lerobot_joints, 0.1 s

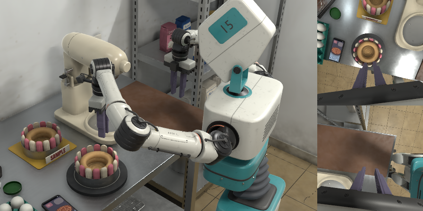R joints 105 44 -79 113 -71 105 -7, 381 -175 165, 0 0 -100, -98 19 0, 32. L joints 128 49 -107 93 -65 101 54, 454 278 210, 0 0 -100, 20 -98 0, 20. Torso joints 348. Camera -344 1414 1204, 38 -75 -54, -88 -47 3
{"right_j1.pos": 105.1, "right_j2.pos": 44.3, "right_j3.pos": -78.7, "right_j4.pos": 113.2, "right_j5.pos": -71.0, "right_j6.pos": 105.4, "right_j7.pos": -6.5, "right_grip.pos": 25, "left_j1.pos": 128.2, "left_j2.pos": 48.8, "left_j3.pos": -107.5, "left_j4.pos": 92.6, "left_j5.pos": -65.0, "left_j6.pos": 100.9, "left_j7.pos": 53.7, "left_grip.pos": 15, "t1.pos": 348.4}

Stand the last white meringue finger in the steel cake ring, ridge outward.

{"done": true}
